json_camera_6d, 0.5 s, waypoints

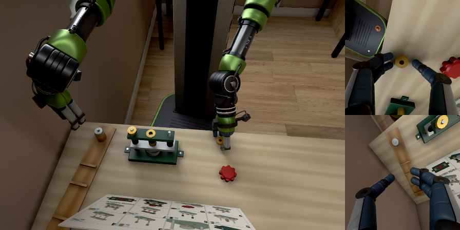R -289 12 689, 2 59 80, 84 43 -34, 33, tips 0 -25 145, 12 24 147, -12 25 147. L 175 91 890, 2 59 80, 16 79 -59, 39, tips 0 29 145, 12 -28 146, -12 -27 147. Base. Camera 1542, -2 -59 -80
{"right": {"position": [-0.289, 0.012, 0.689], "rotation": [0.544, -0.682, 0.488, 0.839, 0.427, -0.337], "gripper": 0.033, "thumb": [0.000, -0.025, 0.145], "index": [0.012, 0.024, 0.147], "middle": [-0.012, 0.025, 0.147]}, "left": {"position": [0.175, 0.091, 0.890], "rotation": [0.987, -0.142, 0.079, 0.161, 0.792, -0.589], "gripper": 0.039, "thumb": [0.000, 0.029, 0.145], "index": [0.012, -0.028, 0.146], "middle": [-0.012, -0.027, 0.147]}, "base": [0.000, 0.000, 0.000]}

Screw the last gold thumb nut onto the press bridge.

{"right": {"position": [-0.289, 0.012, 0.689], "rotation": [0.544, -0.683, 0.488, 0.839, 0.428, -0.337], "gripper": 0.033, "thumb": [0.000, -0.025, 0.146], "index": [0.012, 0.025, 0.147], "middle": [-0.012, 0.025, 0.146]}, "left": {"position": [0.175, 0.091, 0.892], "rotation": [0.988, -0.133, 0.077, 0.153, 0.791, -0.593], "gripper": 0.022, "thumb": [0.000, 0.021, 0.145], "index": [0.012, -0.020, 0.146], "middle": [-0.012, -0.018, 0.147]}, "base": [0.000, 0.000, 0.000]}
